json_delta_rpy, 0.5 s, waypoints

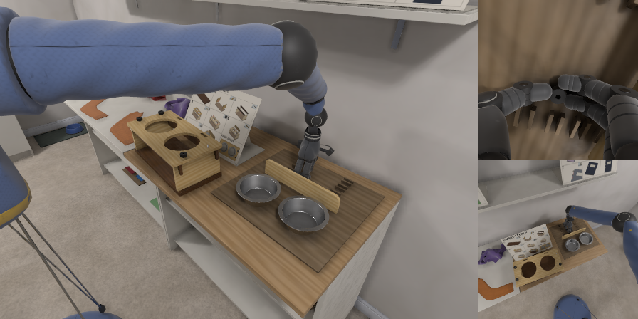R 927 -508 14, 0 1 -100, -100 -3 0, 12, tips 0 -20 158, 15 9 159, -15 19 160. Base. Camera 55 -794 685, 68 48 -56, 57 -82 0

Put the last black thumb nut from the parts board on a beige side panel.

{"arm": {"position": {"x": 0.2, "y": 0.3, "z": 0.1}, "rotation": {"roll": -0.1, "pitch": 0.0, "yaw": 0.0}, "grip": 0.12, "thumb": {"thumb_x": 0.0, "thumb_y": -4.4, "thumb_z": -0.5}, "index": {"index_x": 0.0, "index_y": 4.1, "index_z": 0.0}, "middle": {"middle_x": 0.0, "middle_y": 4.6, "middle_z": -0.7}}}
